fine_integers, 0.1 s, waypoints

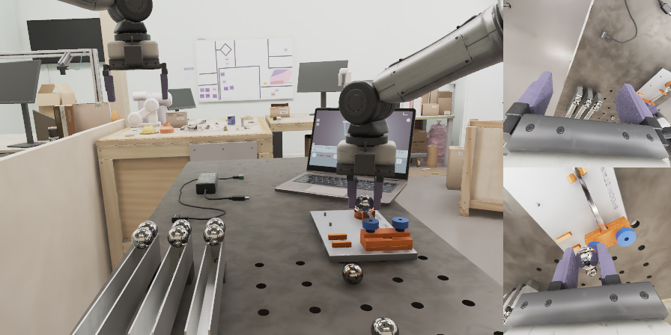R 298 -414 1046, 0 0 -100, -53 -85 0, 31. L 542 -34 1242, 0 0 -100, 0 -100 0, 94. Base. Camera -298 -71 1262, 95 -22 -22, -23 -97 -4
29783,-41418,104643,-30181,8682,52,3053,54219,-3393,124184,-31408,-16,-14,9400,0,0,0

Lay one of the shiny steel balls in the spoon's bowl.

40049,-46753,104054,-31140,4220,-46,2209,54223,-3398,124187,-31414,-16,-3,9400,66,-8,6
